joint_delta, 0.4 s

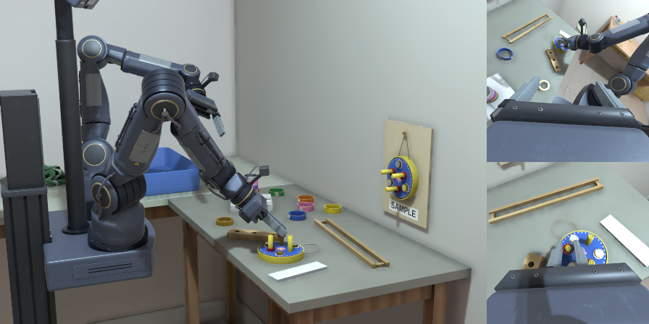R joints 57 24 50 134 50 -42 113, 458 -327 61, 68 -24 -70, -34 -94 -1, 22. L joints -15 3 -3 107 36 65 120, 371 37 289, 2 -80 -60, -86 -33 40, 110. Torso joints 436. Base. Camera -172 -1765 579, 34 92 -21, 94 -35 -1

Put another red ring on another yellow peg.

R498556484504441458526497
